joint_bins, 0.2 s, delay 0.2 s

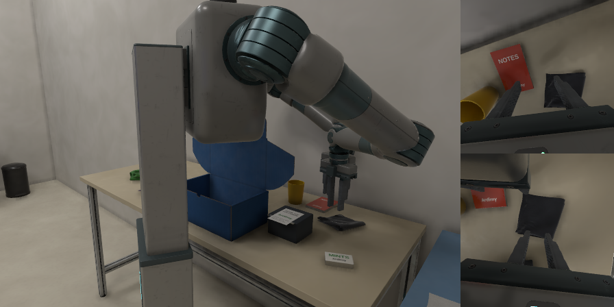R joints 62 0 -91 82 61 -85 69, 530 121 83, 2 1 -100, 23 -97 0, 35. L joints 82 34 -118 91 81 -58 -100, 606 225 83, 0 0 -100, 32 -95 0, 79. Torso joints 877. Base. Camera -181 -764 528, 31 92 -23, 95 -32 0

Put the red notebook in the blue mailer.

125 131 130 117 128 137 120 70 123 133 123 127 116 136 136 208 128 128 128 128
